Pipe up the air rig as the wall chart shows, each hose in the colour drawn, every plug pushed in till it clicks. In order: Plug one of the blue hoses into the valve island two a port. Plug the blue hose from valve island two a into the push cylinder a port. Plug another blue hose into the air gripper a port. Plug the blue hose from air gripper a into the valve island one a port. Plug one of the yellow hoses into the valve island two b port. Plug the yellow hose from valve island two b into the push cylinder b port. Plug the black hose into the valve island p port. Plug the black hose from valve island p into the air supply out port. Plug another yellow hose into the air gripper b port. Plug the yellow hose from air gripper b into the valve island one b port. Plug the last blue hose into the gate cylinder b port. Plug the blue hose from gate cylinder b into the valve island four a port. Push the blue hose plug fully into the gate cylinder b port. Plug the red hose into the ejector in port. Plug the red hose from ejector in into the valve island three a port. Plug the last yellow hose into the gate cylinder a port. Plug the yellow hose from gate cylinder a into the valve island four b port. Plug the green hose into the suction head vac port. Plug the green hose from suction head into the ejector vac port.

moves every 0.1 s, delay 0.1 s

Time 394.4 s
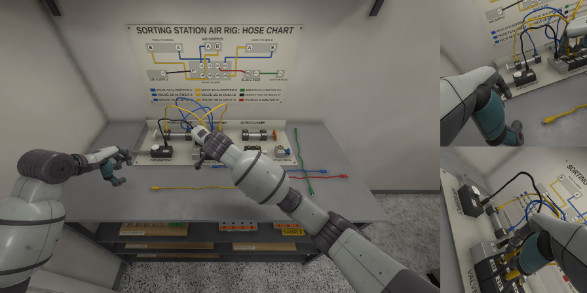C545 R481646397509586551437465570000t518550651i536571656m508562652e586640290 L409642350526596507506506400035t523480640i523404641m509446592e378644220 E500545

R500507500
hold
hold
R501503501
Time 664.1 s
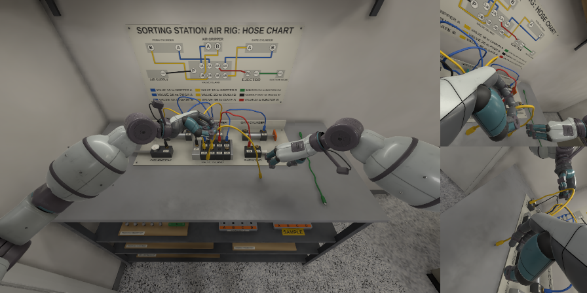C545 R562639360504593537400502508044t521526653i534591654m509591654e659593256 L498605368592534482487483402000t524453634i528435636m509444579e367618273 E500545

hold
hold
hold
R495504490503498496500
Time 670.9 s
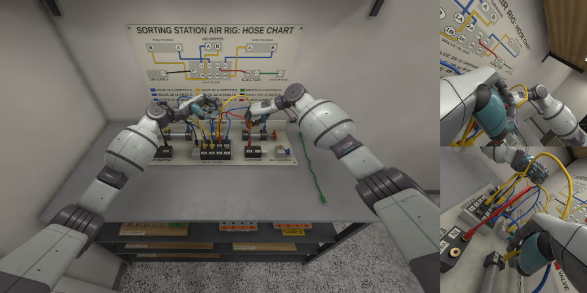C545 R539641428482593531403478510000t520548652i534573655m509560652e612608306 L500606399592520468464521409000t524453634i528435636m509444579e400631291 E500545

R491505509
R496502504501500499500
hold
R501500500
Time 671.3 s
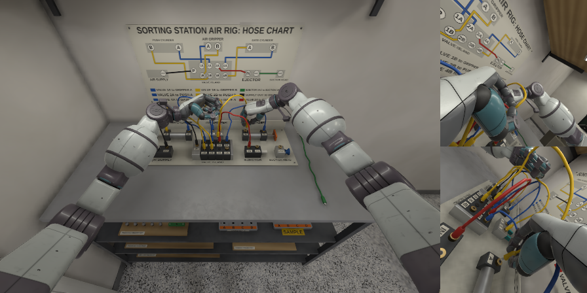C545 R536642431483593532403479509000t520548652i534573655m509560652e607607310 L500606399592520468464521409000t524453634i528435636m509444579e400631291 E500545

hold
hold
hold
hold
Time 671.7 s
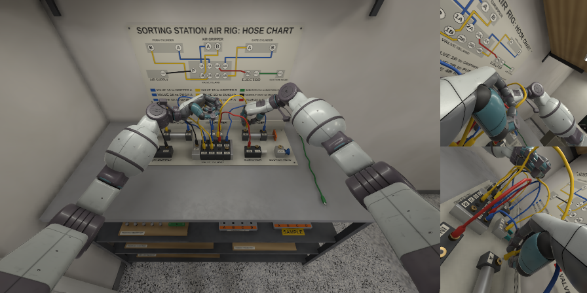C545 R536642431483593532403479509000t520548652i534573655m509560652e607607310 L500606399592520468464520409000t524453634i528435636m509444579e400631291 E500545

hold
hold
hold
hold
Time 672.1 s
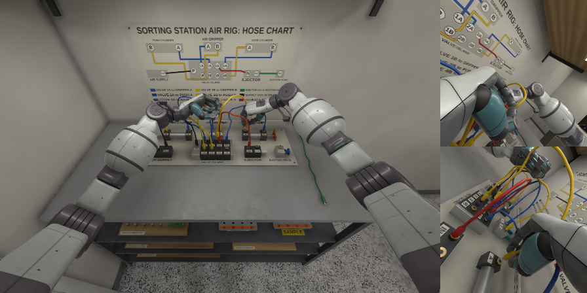C545 R536642431483593532403479509000t520548652i534573655m509560652e607607310 L500606399592520468464520409000t524453634i528435636m509444579e400631291 E500545

hold
hold
R502502499503500503500
R504504498506500506500
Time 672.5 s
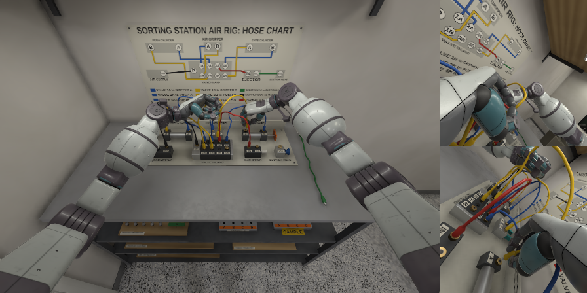C545 R536642432483593532403479509000t520548652i534573655m509560652e607607310 L500606399592520468464520409000t524453634i528435636m509444579e400631291 E500545

R505507497507500507500
R505505497508500507500
R503505499506500506500
R499504500
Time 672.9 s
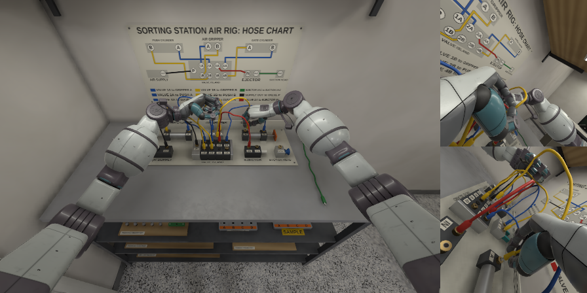C545 R538644431474587542405469507000t520548652i534573655m509560652e609612305 L500606399592520468464521409000t524453634i528435636m509444579e400631291 E500545

R497502502501500501500 Li505522484
R497501503
R498502503
R498502502
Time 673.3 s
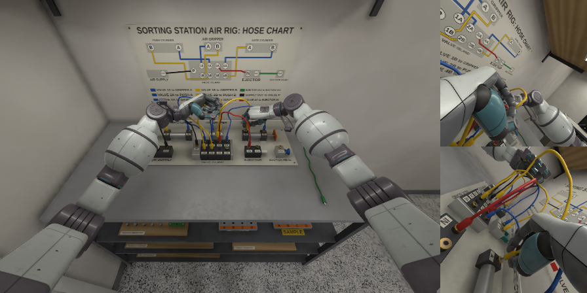C545 R537645432472586543406467506000t520548652i534573655m509560652e609614304 L500606399592520468464521409000t524453634i528435636m509444579e400631291 E500545

R498502502 L500500500
R498502502
R498502502
R498502502
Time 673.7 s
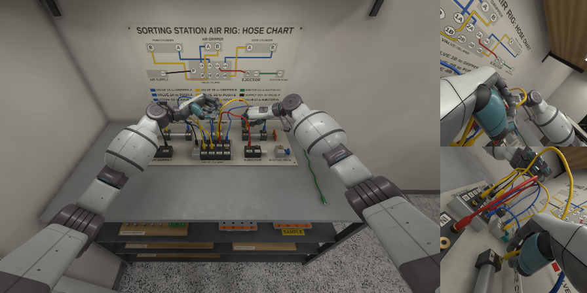C545 R536646433473586543406467506000t520548652i534573655m509560652e607614304 L500606399592520468464520409000t524453634i528435636m509444579e400631291 E500545

R498502502
R498502502
R498502503
R497503503
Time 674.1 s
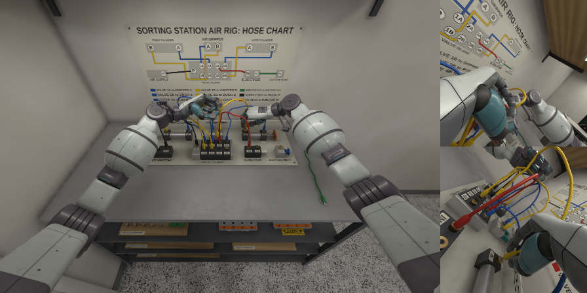C545 R535646433473586543406467506000t520548652i534573655m509560652e606614305 L500606399592520468464521409000t524453634i528435636m509444579e400631291 E500545

R500500500
hold
hold
hold
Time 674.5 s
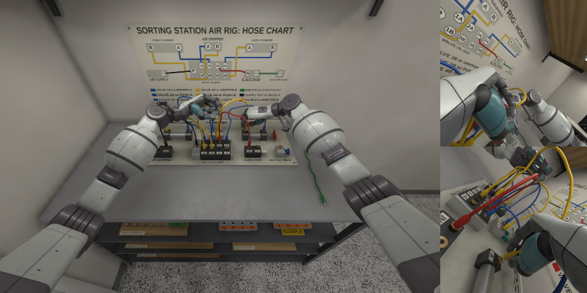C545 R535646433473586543406467506000t520548652i535573655m509560652e606614305 L500606399592520468464520409000t524453634i528435636m509444579e400631291 E500545

hold
hold
hold
R500502500
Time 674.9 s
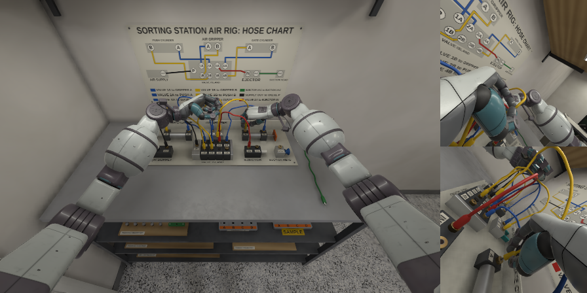C545 R535646433473586543406467506000t520548652i535573655m509560652e606614305 L500606399592520468464521409000t524453634i528435636m509444579e400631291 E500545

R500504500
R500505500
R500505500
hold
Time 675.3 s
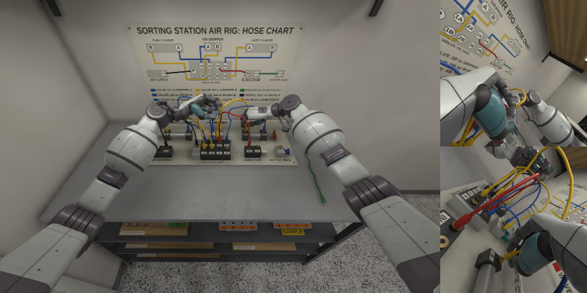C545 R535647433472586543406467506000t520548652i534573655m509560652e606615305 L500606399592520468464521409000t524453634i528435636m509444579e400631291 E500545

hold
hold
R501505498505500502500t505523491i497484494m499493496
R502506496509500503500t506531486i496480492m498489494
R502509496507500503500t506532485
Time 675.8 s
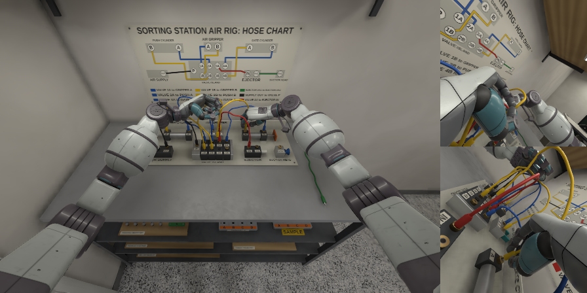C545 R536647433472585545406466505000t520548652i535572655m509560652e606616304 L500606399592520468464520409000t524453634i528435636m509444579e400631291 E500545

R501509500502500502500t506533485i495480492
R500512502498500502500i494479492m497488494
R500514502497500502500
R501516502497500501500m498487493
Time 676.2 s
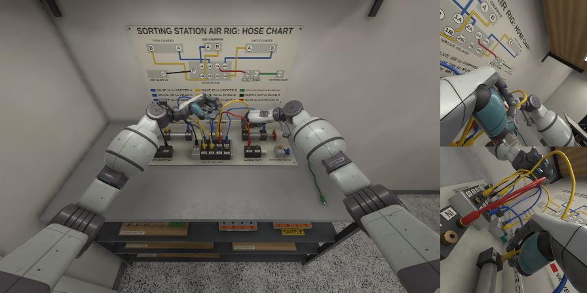C545 R536648433468581550408462504000t520550651i535573655m509560652e606619302 L500606400592520468464521409000t524453634i528435636m509444579e400631292 E500545

R501515502497500501500
R500509502
R500506501
hold
